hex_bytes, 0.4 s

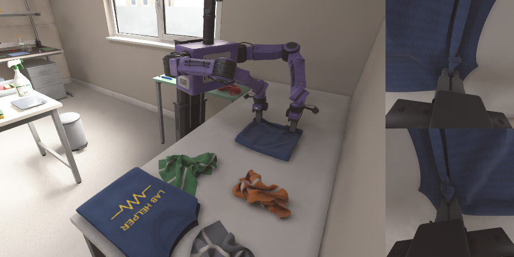R 399 601 1139, 15 98 10, -57 17 -80, 6. L 559 601 1028, 14 98 11, 57 -17 80, 8. Base. Camera 1416, 0 50 86, 100 0 0

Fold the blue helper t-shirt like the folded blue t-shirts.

7E87DD80978B8077F5E3D81A82D80F88E7F47FADB0800800800
